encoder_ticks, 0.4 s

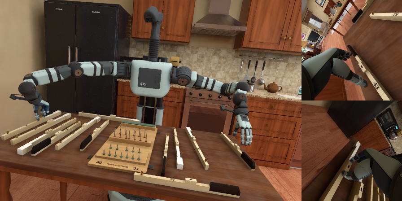R joints 94 39 -19 27 -65 -99 -157, 408 -544 35, -1 0 -100, -100 0 1, 19, tips 13 16 104, 13 59 105, 5 37 58, -8 30 53. L joints 142 107 51 106 67 15 -86, 405 505 70, 0 0 -100, -99 -12 0, 81, tips 13 10 103, 18 -89 104, 3 -89 105, -11 -90 102. Torso joints 684. Base. Camera 1284 152 410, -97 -11 -23, -13 99 10
3115,2495,1830,2358,1308,918,258,19,13,16,104,13,59,105,5,37,58,-8,30,53,3660,3262,2624,3256,2808,2221,1073,81,13,10,103,18,-89,104,3,-89,105,-11,-90,102,684,0,0,2048

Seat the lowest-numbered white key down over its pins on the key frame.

3145,2495,1823,2375,1293,905,273,5,14,32,101,15,42,101,5,37,58,-8,30,55,3660,3263,2625,3256,2808,2221,1072,81,13,10,103,18,-89,104,3,-89,105,-11,-90,102,684,0,0,2048
